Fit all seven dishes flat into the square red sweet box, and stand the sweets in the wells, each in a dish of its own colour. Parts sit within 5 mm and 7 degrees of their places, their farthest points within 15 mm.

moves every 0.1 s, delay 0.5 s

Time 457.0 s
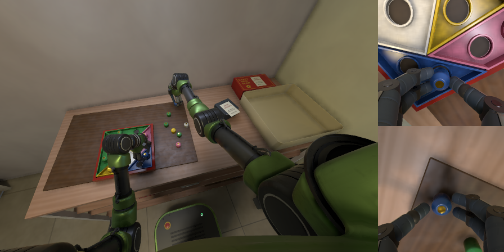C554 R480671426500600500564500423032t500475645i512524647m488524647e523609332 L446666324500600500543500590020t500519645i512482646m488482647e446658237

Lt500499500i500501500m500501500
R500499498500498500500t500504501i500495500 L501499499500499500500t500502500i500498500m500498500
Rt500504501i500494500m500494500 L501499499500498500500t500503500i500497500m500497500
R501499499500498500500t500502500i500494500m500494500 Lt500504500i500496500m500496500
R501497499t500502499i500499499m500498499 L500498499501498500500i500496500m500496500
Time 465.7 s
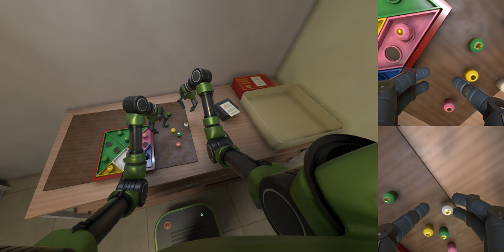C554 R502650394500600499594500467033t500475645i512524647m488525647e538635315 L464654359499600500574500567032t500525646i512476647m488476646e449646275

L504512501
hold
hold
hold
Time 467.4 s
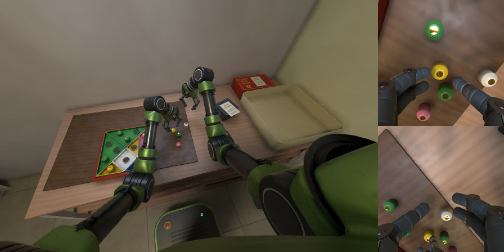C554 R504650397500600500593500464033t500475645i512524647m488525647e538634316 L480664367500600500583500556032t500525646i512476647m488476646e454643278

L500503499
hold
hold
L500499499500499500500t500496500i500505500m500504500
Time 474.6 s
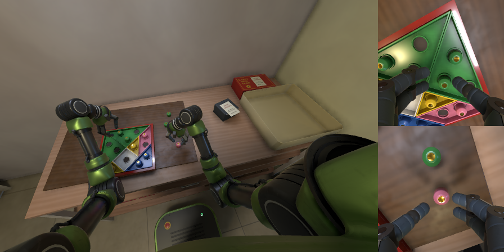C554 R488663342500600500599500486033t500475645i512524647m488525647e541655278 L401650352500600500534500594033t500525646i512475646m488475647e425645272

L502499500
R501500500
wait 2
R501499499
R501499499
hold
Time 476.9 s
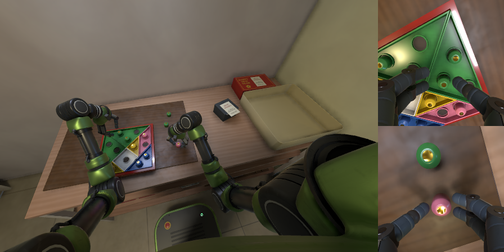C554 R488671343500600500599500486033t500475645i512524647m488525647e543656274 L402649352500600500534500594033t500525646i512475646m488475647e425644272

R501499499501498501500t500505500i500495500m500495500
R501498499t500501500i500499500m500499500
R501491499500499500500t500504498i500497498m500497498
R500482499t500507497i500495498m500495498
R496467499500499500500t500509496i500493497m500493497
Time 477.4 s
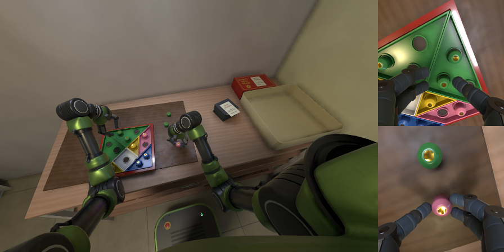C554 R488671343500600500599500487024t500479645i512520647m488520647e543656274 L402649352500600500534500594033t500525646i512475646m488475647e425644272

R490457499500496500500t500508497
R474460499500489500500i500493498m500493498
R457471500500481500500
R442485500500475499500
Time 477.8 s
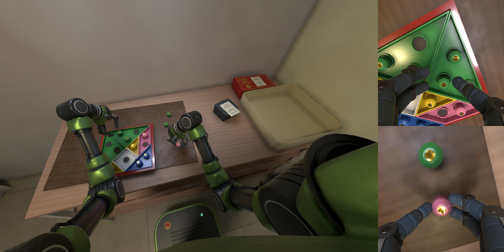C554 R488669343500600501599501489022t500480646i512519647m488519647e542656275 L402649352500600500534500594033t500525646i512475646m488475647e425644272

R435495500500472500500
R433500500500471500500
R433502499500471501500
R435503499500472501500
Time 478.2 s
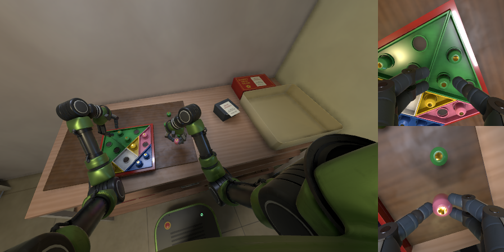C554 R483658343499600501600501495020t500481645i512519646m488519646e536653283 L402649352500600500534500594033t500525646i512475646m488475647e425644272

R438503499500473501500
R450502500500478501500
R463501500500483501500
R479500499
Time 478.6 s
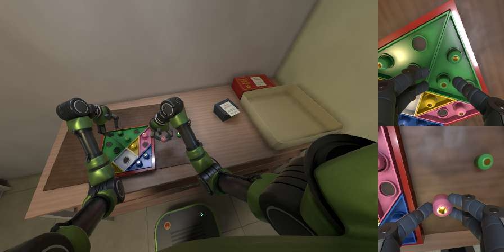C554 R464656343500600500597499525020t500481645i512519646m488519646e524646291 L402650352500600500534500594033t500525646i512475646m488475647e426644272

R490500499
hold
hold
hold
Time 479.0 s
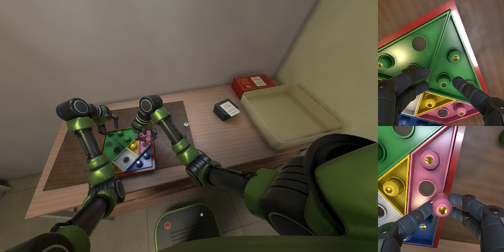C554 R447657343500600500588500548020t500481645i512519646m488519646e515640295 L402650352500600500534500594033t500525646i512475646m488475647e426644272

hold
R501505499
R502511498
R502517497
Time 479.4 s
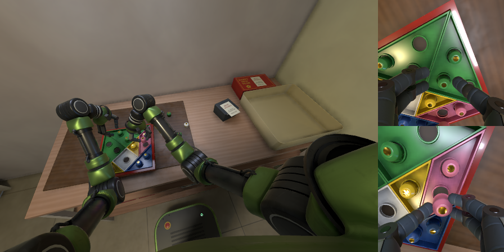C554 R441657343500600500583500556020t500481645i512519646m488519646e511637297 L402649352500600500534500594033t500525646i512475646m488475647e426644272

R501518497
R501516498
R501513499
R501510499
R501507499
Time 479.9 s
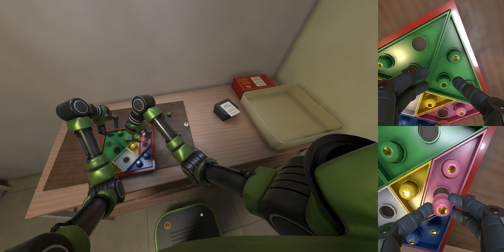C554 R441660343500600500583500556020t500481645i512519646m488519646e512638296 L402650352500600500534500594033t500525646i512475646m488475647e426644272

hold
hold
R501500500
hold
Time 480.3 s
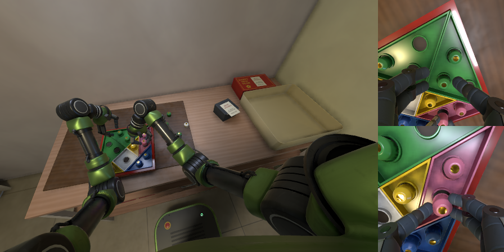C554 R441664342500600500583500556020t500481645i512519646m488519646e513639295 L402650352500600500534500594033t500525646i512475646m488475647e426644272

hold
hold
Rt500505498i500495498m500494498
Rt500502500i500498500m500498500 L501499499500501500500
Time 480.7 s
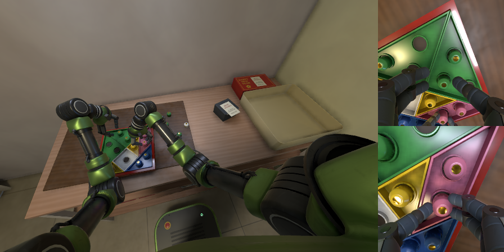C554 R441666342500600500583500556020t500481645i512519646m488519646e514640295 L402650352500600500534500594033t500525646i512475646m488475647e426644272

R501499499500501500500t500499500i500501500m500501500 L501499499500502500500
R501499499500502500500t500498500i500502500m500502500
Rt500497500i500504500m500504500 L501499499500502500500
R501497499500502500500t500497500i500504500m500504500
R501489499
R502477500t500498500m500502500 L502499500
R505461504t500498500i500501500 L507500500500501500500
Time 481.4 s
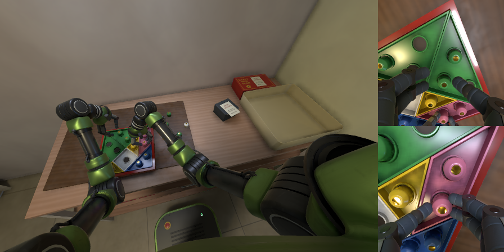C554 R441666342500600500583500555023t500480645i512520647m488520647e514640295 L402650352500600500536500593033t500525646i512475646m488475647e426644272

R511451512500502500500 L513500501500502500500
R522456527500506500500 L524501501500505500500
R533469542500509500500 L533501502501507500500
R542484554500512500500 L543501503501509500500
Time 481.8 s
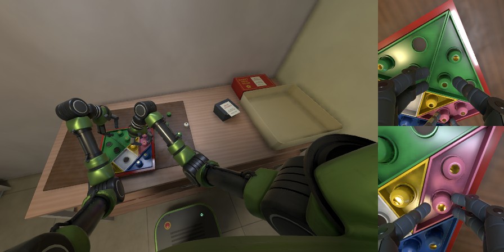C554 R441664342500600500585500553030t500476645i512524647m488524647e513639295 L402650352500600500537500593033t500525646i512475646m488475647e425644272

R546492559500513500500 L549501504500510500500
R547497560500514500500 L552502504500511500500
R547498561500514500500 L553502504500512500500
R547499561501514499500 L553502504500512500500
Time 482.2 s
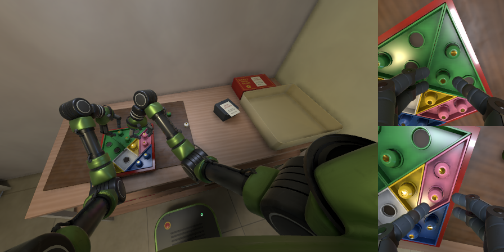C554 R444652347500600500586500551032t500475645i512524647m488524647e512636299 L406650352500600500539500592033t500525646i512475646m488475647e427645272

R547499561501513499500 L553502504500512500500
R547499560501514499500 L553502504500512500500
R547499560500514500500 L553502504500512500500
R546499560501514500500 L553502504500512499500
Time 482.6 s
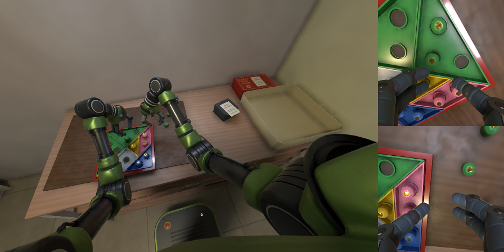C554 R458649365499600500592501538032t500475645i512524647m488524647e517633307 L420651353500600500549500587033t500525646i512475646m488475647e432646272

R544498557501514500500 L552502504500512499500
R537498548501512500500 L552502504500513499500
R528498536501509500500 L552502504500513500500
R517499521 L553502504501513500500
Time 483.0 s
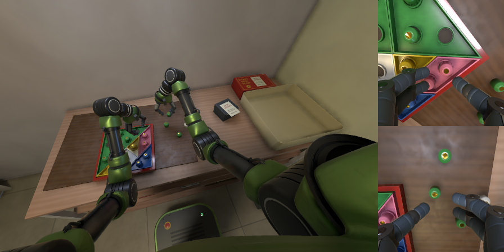C554 R472649385500600500597500524032t500475645i512524647m488524647e523628316 L437651355500600500560500580033t500525646i512475646m488475647e438647272

L553502503501512500500
R503499502 L552503503500512499500
L552504503500512499500
L551508504500513499500
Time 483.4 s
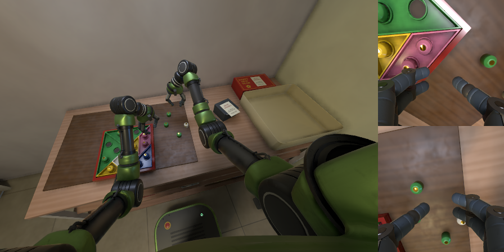C554 R486649404500600500600500509032t500475645i512524647m488524647e529620327 L455653357500600500572500570033t500525646i512475646m488475647e445646274

L550511504500512500500
R500499499 L543517503500511500500
L535521502500508500500
L522522501501506499500
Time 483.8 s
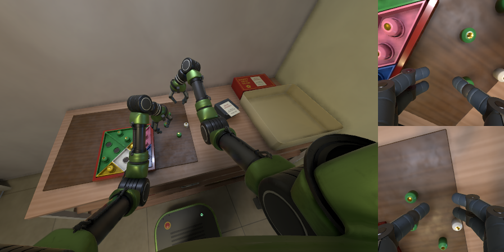C554 R488649406500600500600500507032t500475645i512524647m488524647e530618328 L472654358500600500580500559033t500525646i512475646m488475647e451645276

L512518500
L504512499
L501506499500500500500
hold
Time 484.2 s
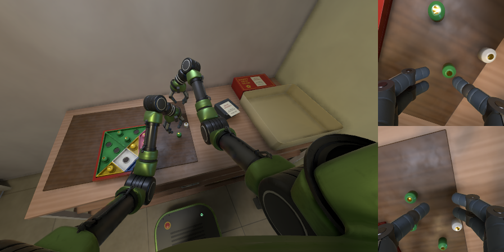C554 R488649406500600501600500507032t500475645i512524647m488524647e530618328 L486658360500600499587501549033t500525646i512475646m488475647e456644277

hold
L500499499
hold
hold
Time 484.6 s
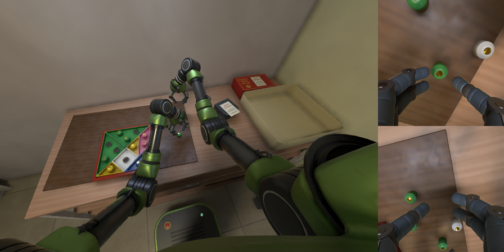C554 R488649406500600501600500507032t500475645i512524647m488524647e530618328 L489663360500600500588500547033t500525646i512475646m488475647e457645275

hold
R499499498
L499499498
hold
hold
L499499499
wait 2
L499505499
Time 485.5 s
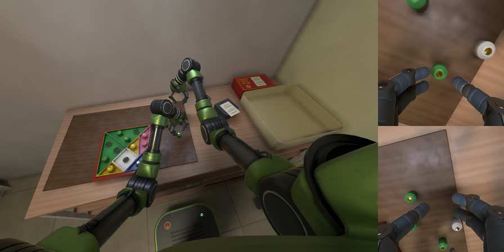C554 R488649406500600501600500507032t500475645i512524647m488524647e530618328 L489663360500600500588500547033t500525646i512475646m488475647e457645275

L499511499
L499516499
L499517499
L500515499501500500500
L500512499
L500507499
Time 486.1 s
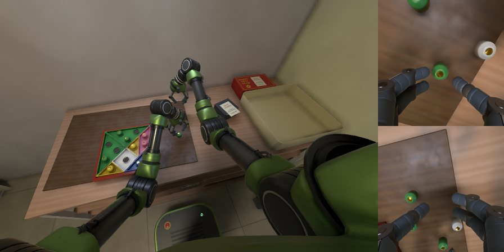C554 R488649406500600501600500507032t500475645i512524647m488524647e530618328 L489663360500600500588500547033t500525646i512475646m488475647e457645275

hold
hold
L500500499
hold
